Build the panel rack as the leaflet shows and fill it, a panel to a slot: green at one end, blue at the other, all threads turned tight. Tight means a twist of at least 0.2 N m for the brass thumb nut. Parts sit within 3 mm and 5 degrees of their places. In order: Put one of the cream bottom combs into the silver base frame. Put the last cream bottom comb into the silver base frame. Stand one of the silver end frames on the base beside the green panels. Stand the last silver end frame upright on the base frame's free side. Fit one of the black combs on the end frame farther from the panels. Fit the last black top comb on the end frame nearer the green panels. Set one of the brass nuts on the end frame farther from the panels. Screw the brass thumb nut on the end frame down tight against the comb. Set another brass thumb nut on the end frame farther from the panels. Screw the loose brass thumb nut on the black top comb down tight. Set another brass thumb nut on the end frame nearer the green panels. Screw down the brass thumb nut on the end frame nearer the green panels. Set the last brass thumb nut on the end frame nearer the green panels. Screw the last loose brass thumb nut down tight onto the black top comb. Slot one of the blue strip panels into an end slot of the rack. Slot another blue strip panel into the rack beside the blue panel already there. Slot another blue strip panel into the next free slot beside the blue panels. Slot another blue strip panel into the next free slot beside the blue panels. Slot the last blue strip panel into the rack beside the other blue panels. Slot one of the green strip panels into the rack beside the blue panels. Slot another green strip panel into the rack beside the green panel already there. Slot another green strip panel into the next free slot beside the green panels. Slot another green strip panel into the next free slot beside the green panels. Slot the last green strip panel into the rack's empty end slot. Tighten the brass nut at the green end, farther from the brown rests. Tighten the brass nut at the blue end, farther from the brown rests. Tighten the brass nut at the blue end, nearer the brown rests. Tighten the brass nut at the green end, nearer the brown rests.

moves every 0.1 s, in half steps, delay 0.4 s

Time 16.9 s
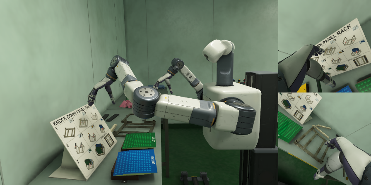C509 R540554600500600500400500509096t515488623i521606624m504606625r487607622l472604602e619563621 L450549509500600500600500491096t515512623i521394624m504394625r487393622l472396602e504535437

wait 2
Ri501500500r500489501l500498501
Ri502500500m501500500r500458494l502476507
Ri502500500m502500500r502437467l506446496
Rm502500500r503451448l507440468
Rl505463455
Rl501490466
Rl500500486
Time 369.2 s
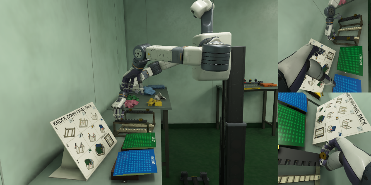C509 R464591580500600501441500419018t515532624i525565625m506564624r490540561l479540555e530513655 L494536508500600500557500418096t515512623i521394624m504394625r487393622l472396602e569496436

R497500501500598500500t502515495l500501499
R497500501500610500500m500495498r499501499l500501499e497536437
R497500501502618501500t502517495m500494498
R496498499502620501500t503521493i498489497m500493497r500501499
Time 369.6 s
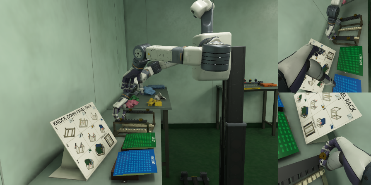C509 R465591580501600501412501452018t515531624i524565625m506564625r490540558l479540552e530513655 L494536508500600500557500418096t515512623i521394624m504394625r487393622l472396602e569496436

R496500502502618501500t504525491i498488496m500492496r500502499e497522384
R496500502502616501500i498489497
R499500502503582499500t504524492m500493497
R499500502501538498500i499490497
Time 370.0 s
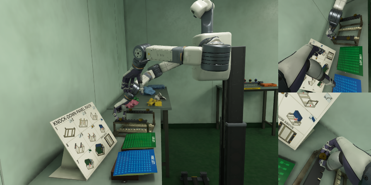C509 R465591580501600500403501522019t515530624i524564625m506563624r490541557l478542551e530520644 L494536508500600500557500418096t515512623i521394624m504394625r487393622l472396602e569496436

Rt504522492
R499500504500502500500t504520493i498490497m500493497
Rt504519494i498491497m500494498
Rt504518494
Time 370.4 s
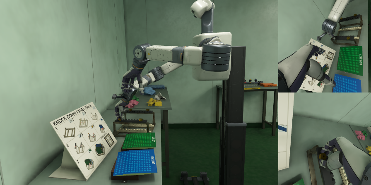C509 R464591579500600500442500582018t514530624i523564625m506563624r490543556l478542551e530524622 L494536507500600500557500418096t515512623i521394624m504394625r487393622l472396602e569496436

R497500501
R497500501500496500500t502510498i499495499m500497499
R497500501500490500500t500501500i500499500m500499500
R496500502500468500500t500498500i500502500m500502500e493492539
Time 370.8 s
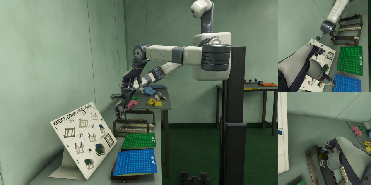C509 R465591580500600500446500584018t514530624i524564625m506564624r490543556l478542551e531524621 L494536508500600500557500418096t515512623i521394624m504394625r487393622l472396602e569496436

R496498502499426497500t500497500i500504500m500504500
R499500502499392497500t501494500i500507500m500507500r500499502l500499501
R502498501500376500500i500505500r500498504l500499504e503476623
R503500502500374500500t501496499m501502500r500497505l501498506
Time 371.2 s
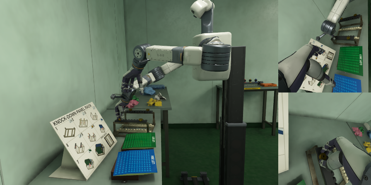C509 R464591580500600500444500583020t514529625i524564626m506564625r490543556l478542551e530524622 L494536508500600500557500418096t515512623i521394624m504394625r487393622l472396602e569496436

R503500499498372499500t500499500r500499506e506462594
R502500497498382499500l500500502
R499498497498400499500t500501500r500500504l500500502
R500498500498416499500r500500502
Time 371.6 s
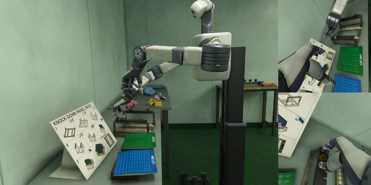C509 R464591580500600501406500534032t514523625i524570625m506571625r490542558l478541552e530521640 L494536508500600501557500418096t515512623i521394624m504394625r487393622l472396602e569497436

R498498499497430501500r500500502l501499502
R497498501496440502500r500500501
R497500501497442501500l500500501
R497500501500440500500l500500501
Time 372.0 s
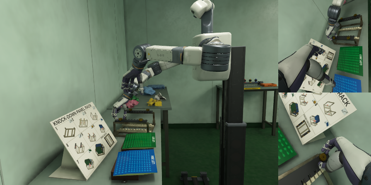C509 R464591580501600501410501456033t515522624i524571625m507571625r490541564l478540557e530514654 L494536508500600500557500418096t515512623i521394624m504394625r487393622l472396602e569497436

R501500498500436500500
R501502498500432500500
R500502500500426500500
R500502500500422500500
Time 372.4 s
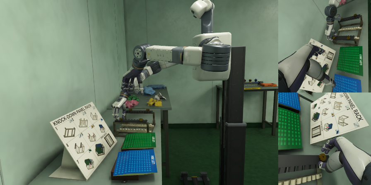C509 R464591580500600500438500422033t515523624i524571625m507571625r490540566l479539559e530512655 L494536508500600500557500418096t515512623i521394624m504394625r487393622l472396602e569497436

R501502498500424500500
R502500497499450502500
R501500498500478500500
R499500504500496500500
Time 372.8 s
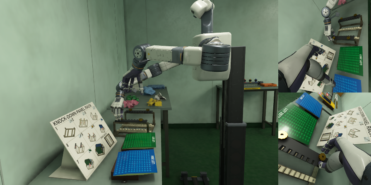C509 R464591580500600501480501402033t515523624i524571625m507571625r490540566l479539560e530518647 L494536508500600500557500418096t515512623i521394624m504394625r487393622l472396602e569497436

hold
hold
R499500502t500504500i500495500m500496500
R499500504
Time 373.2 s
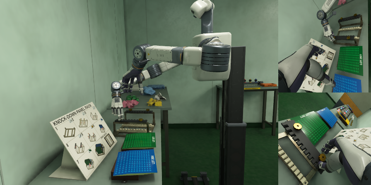C509 R464591579500600500515500401033t515523624i524571625m507570625r490540566l479539560e528519633 L493536507500600501557500418096t515512623i521394624m504394625r487393622l472396602e569497436

Rt500504500i500495500m500496500
R501500503500504500500t500504500i500496500m500496500
R499500502502526501500t500504500m500496500e503496546
R499502502502552501500t500500499i500499500m500501500
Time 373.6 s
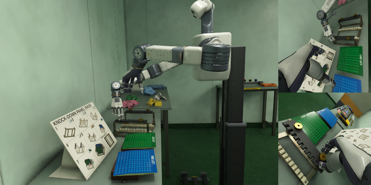C509 R464591580500600500515500401031t515523624i524570625m507570625r490540566l479539560e528519633 L494536508500600500557500418096t515512623i521394624m504394625r487393622l472396602e569497436

R500500500500572500500t502516495i498491497m499494497r500500499l500500499
R500500500498580499500t504530488i497483494m499486494r500500497l501500497
R500498500497574501500t506539481i496478491m499481491e504468558
R500498500499568502500t504531487i497481493m500486494r500500497l501501497e499464540
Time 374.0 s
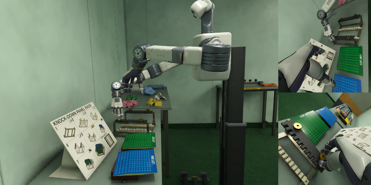C509 R464591580500600501509501400022t515528624i524565626m507564625r490540566l479539560e528518637 L494536508500600501557500418096t515512623i521394624m504394625r487393622l472396602e569497436

R498498499500562500500t503526490i498484494m500489495r500500497l501501497e499474523
R499500497498558499500t504525491m499490496r500500497
R501500498498558499500t505522492i497486495m499492496r500500497l500500498
R500500500500562500500t505516495i497490497m500495498r500500497l500500498
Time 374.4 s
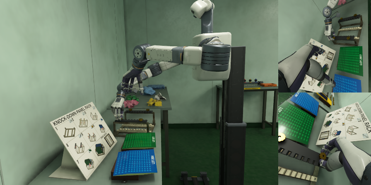C509 R464591580500600501460501408018t515531623i524564625m506563624r490540564l479539557e530516652 L494536508500600500557500418096t515512623i521394624m504394625r487393622l472396602e569496436

R500500500500572500500t505515495l500500498e500510490
R498500499500582500500t505518494i498488496m500494498r500501498l500501498
R498500499500596500500t504520493i498486495m500492497
R498500499500608500500t504522493i498485495r499501499e496536439
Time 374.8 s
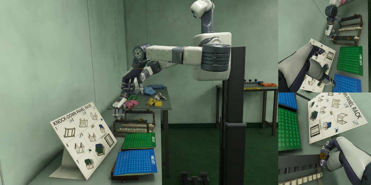C509 R464591580500600500427500432017t513531623i524564625m505562624r490540560l479540554e530511656 L494536508500600500557500418096t515512623i521394624m504394625r487393622l472396602e569497436

R497500501502616501500t504522492r499501499l500501499
R496498499502620501500
R496498502503622499500i498487496m500494498r500501499e495524383
R496500502503620499500t505522493i498488496r500502499
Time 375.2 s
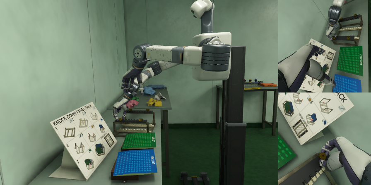C509 R464591580501600500402501480018t515530623i524564625m506562624r491541557l479541552e530516652 L494536508500600500557500418096t515512623i521394624m504394625r487393622l472396602e569496436

R498500503503588499500
R498500503501542498500t507520494i498491497m500496498
Rt507518495i498492497
R498500503500502500500t507517495m500497498
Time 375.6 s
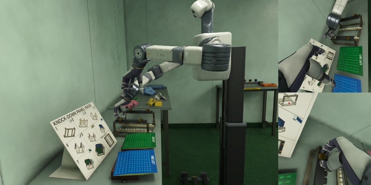C509 R464591580500600499418501557018t513529624i524563625m506561624r490542556l478542551e529522634 L494536508500600500557500418096t515512623i521394624m504394625r487393622l472396602e569496436

R498500503
Rt506519494
Rt504512497i499494498m500498499
R496500502501494498500t501503500i500498500m500499500
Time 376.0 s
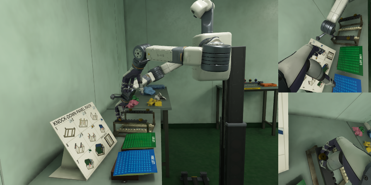C509 R464591580500600499445501584018t513529624i524563625m506562624r490543556l478542551e530523621 L494536507500600501557500418096t515512623i521394624m504394625r487393622l472396602e569497436

R495498504500476500500t500498500i500501500m500501500
R495498504500434500500t500497500i500503500m500503500e494488576
R498500503501396498500t500496500i500506500m500506500r500499501l500500501
R501500503501378498500t501497500i500506500m500506501r500498503l500499504e501474622
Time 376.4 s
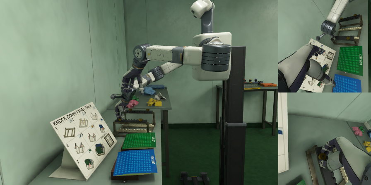C509 R465591580500600500445500584019t514529624i524563625m506562624r490543556l478542551e530523621 L494536508500600501557500418096t515512623i521394624m504394625r487393622l472396602e569497436

R503500502499372497500t501497500m500505501r500497504l501497504
R504500501499372497500t501499500r500498506l500499504e507462599
R503500499498380499500t501500500r500499504
R500500500498396499500l500500502
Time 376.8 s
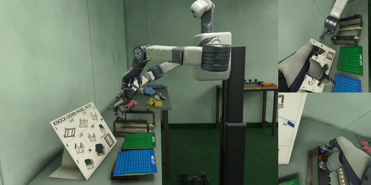C509 R464591580500600500417500556027t514524624i524567625m506565624r490543556l478542551e529521634 L494536508500600501557501418096t515512623i521394624m504394625r487393622l472396602e569496436

R500498500498414499500r500500502e495462521
R500498500497428501500r500500502l501500502
R497498501497436501500r500500502
R497500501497442501500r500500502l500500502
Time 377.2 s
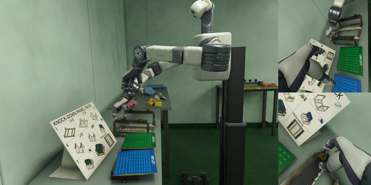C509 R464591580501600501403501474033t515522624i524570625m506570625r490540562l478540556e530515653 L494536508500600500557500418096t515512623i521394624m504394625r487393622l472396602e569497436

R498498499499444502500
R500502500500440500500e510546482
R500502500500430500500l501500501
R500502500500424500500
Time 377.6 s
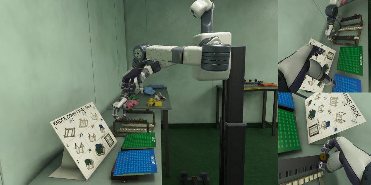C509 R465591580501600501430501429033t515522624i524570625m506570625r490540565l479540558e529509655 L494536508500600500557500418096t515512623i521394624m504394625r487393622l472396602e569496436

R500502500500420500500
R501502498500422500500
R502500497499446502500
R501500498500476500500
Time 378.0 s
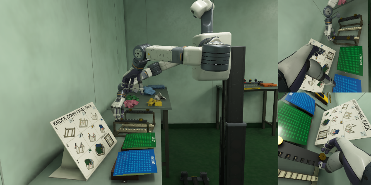C509 R464591580500600501465501406033t515522624i524570625m506570625r490540566l478539559e530517651 L494536508500600500557500418096t515512623i521394624m504394625r487393622l472396602e569497436

hold
R499500504
hold
hold
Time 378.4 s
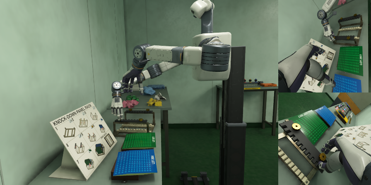C509 R464591580500600500513500401033t515522624i524570625m506570625r490540566l479539560e528519635 L494536508500600500557500418096t515512623i521394624m504394625r487393622l472396602e569497436

R500500500t500504500i499496500m500496500
R501500503499498502500
Rt500504500i500496500m500495500
R501500503500504500500t500504500i500496500m500496500
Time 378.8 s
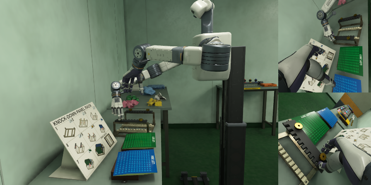C509 R464591580500600500515500401033t515522624i524570625m506570625r490540566l479539560e528518633 L494536508500600500557500418096t515512623i521394624m504394625r487393622l472396602e569496436

R499500502502528501500i500496500m500497500
R499502502502554501500t500504500i500499500m500501500
R499500502500572500500t501515496i499493498m500493497r500500499l500500499e517496592
R500500500498580499500t503530488i498485494m499485493r500500497l500500497
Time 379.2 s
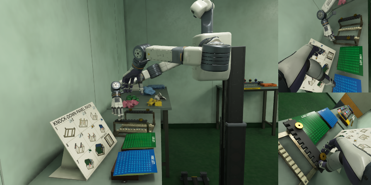C509 R464591580500600500516500401025t515526624i524567625m506566625r490540566l479539560e528519634 L494536508500600501557500418096t515512623i521394624m504394625r487393622l472396602e569496436

R500500500497576501500t505533485i497481493m499483492
R499498497499570502500t504529488i497483494m499485494r500500497l501500497
R499498497500562500500t505529488i497482494m500485494r500500497
R498498499500558500500t504528488i497483494r500500497l501501498
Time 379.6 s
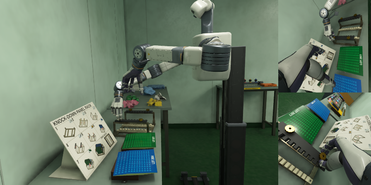C509 R464591580500600501485501401020t515529624i524565625m506565625r490540566l479539559e530519646 L494536508500600501557500418096t515512623i521394624m504394625r487393622l472396602e569496436

R499500502498558499500t504525491i497486496m500487495r500500497l500500498
R500500500498562499500t504520493i497489497m499490496r500500497l500500498
R500500500500576500500t503516495i497490497m499492497l500500498e508536491
R498500499500592500500t503512497i498492498m500493498r500501498l500501498
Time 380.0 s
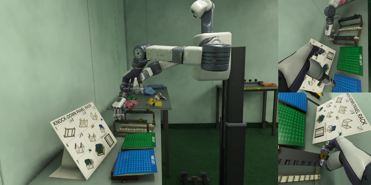C509 R464591580500600501441501420017t514531624i525564625m506563625r490540562l479540556e530513655 L494536508500600500557500418096t515512623i521394624m504394625r487393622l472396602e569496436

R496500499500606500500t502510497i499493498m500495498
R496500499502614501500t502509497l500501499
R497500501502620501500t502510497i499494498m500497498r499501499l500501499e493532408
R497500501502620501500t502514496i498494498m500496498
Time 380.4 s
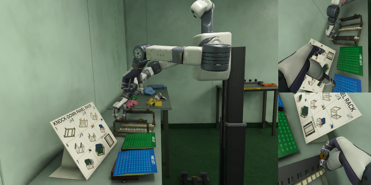C509 R465591580501600501412501452018t515531624i524564625m506563625r490540559l479540553e531514655 L494536508500600500557500418096t515512623i521394624m504394625r487393622l472396602e569496436

R497500501503620499500t503521493i498491497m500493497r500502499e493508379
R499500502501612498500t505527490i498489496m500491496
R499500502503574499500t506529489i498488496m500490496
R501500503503534499500
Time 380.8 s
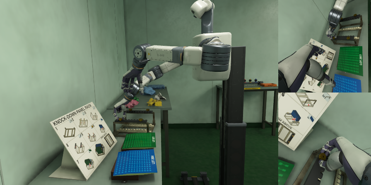C509 R464591580501600500403501525019t515528624i524563625m506562625r490541557l478541552e531523643 L494536508500600500557500418096t515512623i521394624m504394625r487393622l472396602e569497436

Rt506527490
Rt506525491m500490496
Rt505523492i498489496m500491496
Rt504519494i499491497m500493497
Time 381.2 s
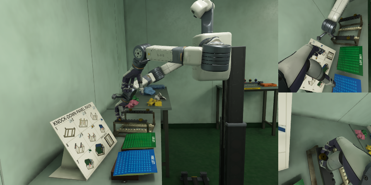C509 R464591580500600500443500582018t513529624i523562625m506562624r490543556l478542551e531525622 L494536507500600500557500418096t515512623i521394624m504394625r487393622l472396602e569497436

R497500501500496500500t502509498i499496499m500497499
R497500501498488499500t500499500i500501500m500501500
R496500502498456499500t500498500i500503500m500503500e494492552
R496498502501414498500t500497500i500504500m500505500
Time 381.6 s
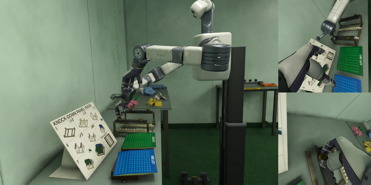C509 R465591580500600500446500584018t514529624i523563625m506562625r490543556l478542551e531525621 L494536508500600500557500418096t515512623i521394624m504394625r487393622l472396602e569497436

R501500503501384498500t500496500i500506500m500507500r500498502l500499501
R503500502501374498500t500496500r500499504l500499503e504474622
R503498502498374499500t501498500l500499503
R503500499498374499500r500499506l501498506e505458588
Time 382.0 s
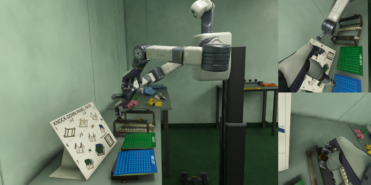C509 R464591580500600500436500577023t514526624i523564625m506564625r490543556l478542551e530524625 L494536508500600501557501418096t515512623i521394624m504394625r487393622l472396602e569496436

R501500498498388499500
R501498498498406499500t500501500r500499505l501499504
R500500500498420499500
R497500501497432501500l500500501
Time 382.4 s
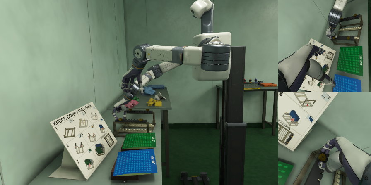C509 R464591580500600501400500506033t515522624i523570625m506571625r490541560l478541554e531520647 L494536508500600500557500418096t515512623i521394624m504394625r487393622l472396602e569496436

R497498501497440501500
R498498499497442501500
R498500499500440500500
R500502500500434500500
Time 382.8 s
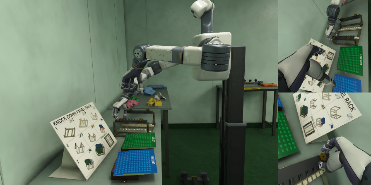C509 R465591580501600501419501442033t515523624i523570625m506571625r491540566l479539559e530512656 L494536508500600500557500418096t515512623i521394624m504394625r487393622l472396602e569496436

R501502498500430500500
R500502500500424500500
R500502500500420500500
R501500498499430502500
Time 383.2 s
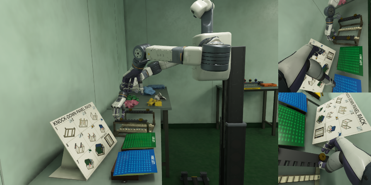C509 R464591580500600501449501414032t515523624i523570625m506571625r491540566l479539559e530514654 L494536508500600500557500418096t515512623i521394624m504394625r487393622l472396602e569496436

R502500497499460502500
hold
hold
R499500504500500500500
